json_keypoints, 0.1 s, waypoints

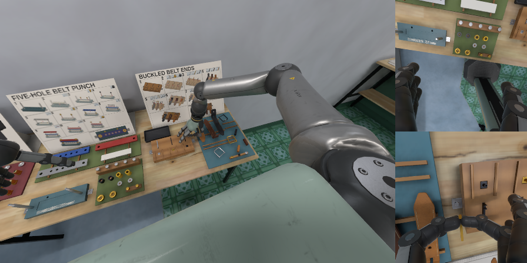R 541 -165 51, -1 18 -98, 8 98 18, 0, tips 0 -10 129, 23 80 144, 0 7 130, -23 81 144. L 400 339 346, 0 0 -100, 0 -100 0, 126, tips 0 76 145, 23 -74 147, 0 -74 147, -23 -74 147. Base. Head -22 54. Camera 123 -26 707, 54 -22 -81, -37 -93 0
{"right": {"points": [542.7, -185.9, 169.4, 540.7, -174.5, 49.5, 542.3, -154.9, 53.0], "thumb": [0.0, -10.2, 128.5], "index": [23.0, 80.2, 144.3], "middle": [0.0, 6.9, 130.0], "ring": [-23.0, 80.8, 144.4]}, "left": {"points": [400.2, 338.9, 466.4, 399.8, 266.0, 346.4, 399.8, 412.1, 346.4], "thumb": [0.0, 75.7, 144.9], "index": [23.0, -74.0, 146.6], "middle": [0.0, -74.0, 146.6], "ring": [-23.0, -74.0, 146.6]}, "base": [0.0, 0.0, 0.000], "head": [-0.384, 0.943]}

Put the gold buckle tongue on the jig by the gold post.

{"right": {"points": [543.3, -98.8, 169.2, 543.9, -84.3, 49.6, 545.6, -64.2, 53.8], "thumb": [0.0, -7.1, 126.9], "index": [23.0, 85.8, 140.9], "middle": [0.0, 3.8, 128.6], "ring": [-23.0, 85.3, 140.9]}, "left": {"points": [399.7, 338.2, 466.8, 399.5, 265.2, 346.8, 399.5, 411.3, 346.9]}, "base": [0.5, 0.1, 0.000], "head": [-0.381, 0.944]}
